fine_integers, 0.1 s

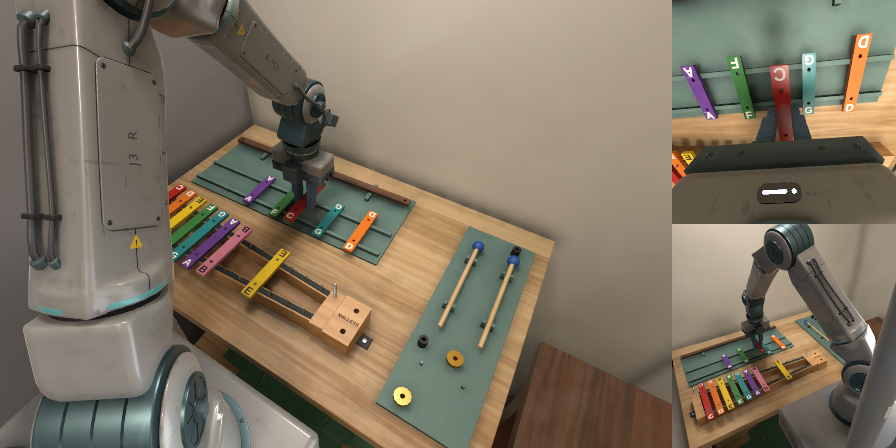R 517 140 896, -1 0 -100, 3 -100 0, 20. Camera 67 -213 1436, 58 36 -73, 53 -85 1
51745,14045,89558,-31400,-503,126,2006

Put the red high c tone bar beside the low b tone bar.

45839,15221,90248,-31486,-368,166,1310
